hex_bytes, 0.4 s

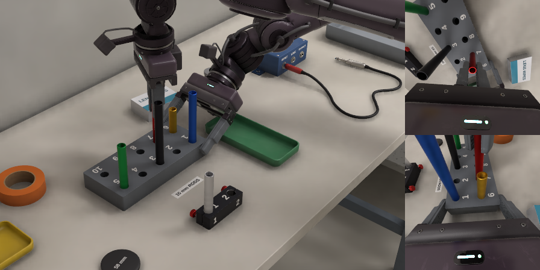R -24 704 1015, -55 53 -64, -76 0 65, 100. L -73 622 985, 1 100 0, -33 0 94, 14. Camera 728, 1 57 82, 100 -2 0

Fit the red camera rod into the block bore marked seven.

8008008008008008002F37FB7F38A0800800800FFF
